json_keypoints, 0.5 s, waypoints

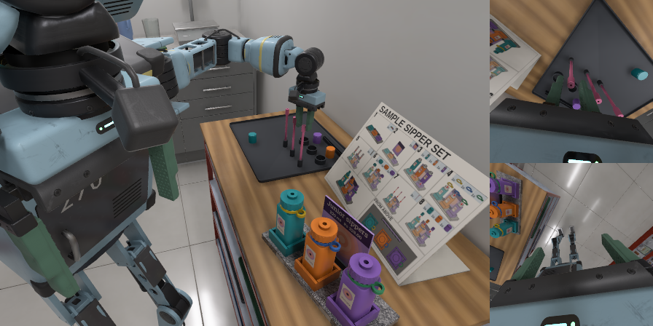R 395 -174 458, 0 0 -100, 0 -100 0, 110. L 311 603 167, 1 -1 -100, -94 35 -1, 30. Base. Camera 587 -290 658, -40 71 -57, 88 48 -2
{"right": {"points": [395.2, -174.1, 578.0, 395.4, -109.0, 458.0, 395.4, -239.0, 457.9]}, "left": {"points": [309.9, 603.7, 287.1, 287.4, 611.6, 166.9, 334.2, 594.0, 167.4]}, "base": [0.0, 0.0, 0.000]}

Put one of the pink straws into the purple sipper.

{"right": {"points": [395.1, -174.2, 578.0, 395.3, -109.2, 458.0, 395.3, -239.2, 457.9]}, "left": {"points": [309.5, 603.8, 276.9, 287.1, 611.8, 156.7, 333.9, 594.2, 157.2]}, "base": [-0.1, 0.1, 0.000]}
